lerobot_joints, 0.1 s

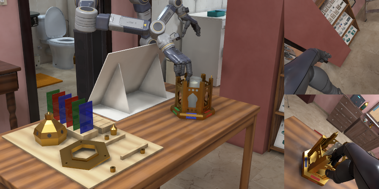R joints 40 78 -96 73 46 -51 54, 664 -230 129, 10 -2 -99, 99 -9 10, 14, tips 15 33 125, 23 61 126, 6 63 125, -10 41 61, -22 40 56. L joints 79 20 -11 119 9 -102 -3, 243 549 171, 0 0 -100, -50 -86 0, 96, tips 15 12 123, 21 -106 124, 4 -106 125, -13 -107 122, -28 -104 102. Torso joints 606. Base. Camera 1395 -1450 553, -58 75 -33, 79 61 1
{"right_j1.pos": 40.1, "right_j2.pos": 78.0, "right_j3.pos": -95.6, "right_j4.pos": 72.8, "right_j5.pos": 46.0, "right_j6.pos": -51.0, "right_j7.pos": 53.6, "right_grip.pos": 15, "right_thumb_x.pos": 15.0, "right_thumb_y.pos": 32.6, "right_thumb_z.pos": 124.7, "right_index_x.pos": 23.4, "right_index_y.pos": 61.1, "right_index_z.pos": 125.7, "right_middle_x.pos": 6.4, "right_middle_y.pos": 62.7, "right_middle_z.pos": 125.0, "right_ring_x.pos": -9.7, "right_ring_y.pos": 41.2, "right_ring_z.pos": 61.4, "right_little_x.pos": -21.8, "right_little_y.pos": 39.6, "right_little_z.pos": 56.1, "left_j1.pos": 79.3, "left_j2.pos": 20.4, "left_j3.pos": -10.8, "left_j4.pos": 119.2, "left_j5.pos": 8.8, "left_j6.pos": -102.3, "left_j7.pos": -3.4, "left_grip.pos": 100, "left_thumb_x.pos": 15.1, "left_thumb_y.pos": 12.0, "left_thumb_z.pos": 123.1, "left_index_x.pos": 21.1, "left_index_y.pos": -105.7, "left_index_z.pos": 124.2, "left_middle_x.pos": 4.0, "left_middle_y.pos": -106.2, "left_middle_z.pos": 125.3, "left_ring_x.pos": -12.5, "left_ring_y.pos": -106.9, "left_ring_z.pos": 121.5, "left_little_x.pos": -28.1, "left_little_y.pos": -104.4, "left_little_z.pos": 102.2, "t1.pos": 606.4, "forward.pos": 0.0, "left.pos": 0.0, "turn_left.pos": 0.0}

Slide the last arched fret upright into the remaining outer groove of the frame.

{"right_j1.pos": 40.6, "right_j2.pos": 78.8, "right_j3.pos": -94.9, "right_j4.pos": 74.0, "right_j5.pos": 46.7, "right_j6.pos": -52.1, "right_j7.pos": 53.4, "right_grip.pos": 15, "right_thumb_x.pos": 15.1, "right_thumb_y.pos": 32.7, "right_thumb_z.pos": 124.7, "right_index_x.pos": 23.4, "right_index_y.pos": 61.8, "right_index_z.pos": 125.7, "right_middle_x.pos": 6.4, "right_middle_y.pos": 62.9, "right_middle_z.pos": 125.1, "right_ring_x.pos": -9.7, "right_ring_y.pos": 40.9, "right_ring_z.pos": 63.5, "right_little_x.pos": -20.9, "right_little_y.pos": 39.6, "right_little_z.pos": 57.8, "left_j1.pos": 79.3, "left_j2.pos": 20.4, "left_j3.pos": -10.8, "left_j4.pos": 119.3, "left_j5.pos": 8.9, "left_j6.pos": -102.3, "left_j7.pos": -3.4, "left_grip.pos": 100, "left_thumb_x.pos": 15.1, "left_thumb_y.pos": 12.0, "left_thumb_z.pos": 123.1, "left_index_x.pos": 21.1, "left_index_y.pos": -105.7, "left_index_z.pos": 124.2, "left_middle_x.pos": 4.0, "left_middle_y.pos": -106.2, "left_middle_z.pos": 125.3, "left_ring_x.pos": -12.5, "left_ring_y.pos": -106.9, "left_ring_z.pos": 121.5, "left_little_x.pos": -28.1, "left_little_y.pos": -104.4, "left_little_z.pos": 102.2, "t1.pos": 606.5, "forward.pos": 0.1, "left.pos": 0.0, "turn_left.pos": 0.0}
